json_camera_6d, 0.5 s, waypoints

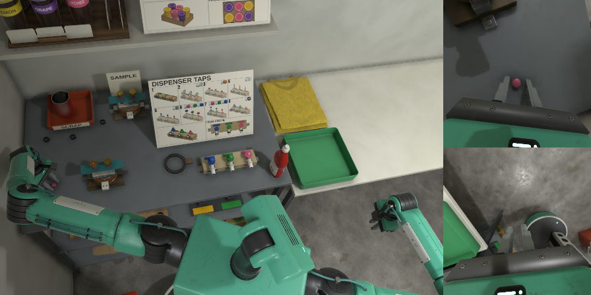R 594 301 1399, -10 52 85, 2 85 -52, 17. L -713 156 1513, 16 58 80, -29 80 -52, 31. Base. Camera 1453, 10 -52 -85
{"right": {"position": [0.594, 0.301, 1.399], "rotation": [0.994, 0.038, 0.098, 0.019, 0.852, -0.524], "gripper": 0.017}, "left": {"position": [-0.713, 0.156, 1.513], "rotation": [0.945, 0.146, -0.293, -0.286, 0.802, -0.524], "gripper": 0.031}, "base": [0.000, 0.000, 0.000]}

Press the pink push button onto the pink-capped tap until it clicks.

{"right": {"position": [0.594, 0.301, 1.398], "rotation": [0.994, 0.038, 0.098, 0.019, 0.852, -0.523], "gripper": 0.017}, "left": {"position": [-0.712, 0.156, 1.514], "rotation": [0.945, 0.149, -0.292, -0.288, 0.806, -0.518], "gripper": 0.007}, "base": [0.000, 0.000, 0.000]}
